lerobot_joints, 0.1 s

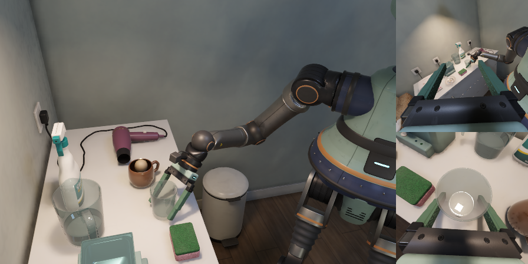R joints -14 31 31 112 -147 68 5, 418 -512 26, 66 -21 -73, -30 -95 0, 80. L joints 47 36 -3 132 -73 72 -13, 326 69 426, 15 -98 -14, -98 -12 -16, 80. Torso joints 323. Camera 963 -95 729, -74 -41 -54, -50 86 3
{"right_j1.pos": -14.2, "right_j2.pos": 30.9, "right_j3.pos": 30.6, "right_j4.pos": 112.3, "right_j5.pos": -147.1, "right_j6.pos": 67.5, "right_j7.pos": 4.7, "right_grip.pos": 100, "left_j1.pos": 46.9, "left_j2.pos": 35.7, "left_j3.pos": -2.5, "left_j4.pos": 131.9, "left_j5.pos": -73.1, "left_j6.pos": 72.4, "left_j7.pos": -13.3, "left_grip.pos": 100, "t1.pos": 322.7}

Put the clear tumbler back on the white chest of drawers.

{"right_j1.pos": -15.4, "right_j2.pos": 30.9, "right_j3.pos": 31.8, "right_j4.pos": 114.5, "right_j5.pos": -146.6, "right_j6.pos": 68.8, "right_j7.pos": 5.1, "right_grip.pos": 100, "left_j1.pos": 46.9, "left_j2.pos": 35.7, "left_j3.pos": -2.5, "left_j4.pos": 131.9, "left_j5.pos": -73.1, "left_j6.pos": 72.4, "left_j7.pos": -13.3, "left_grip.pos": 100, "t1.pos": 322.7}
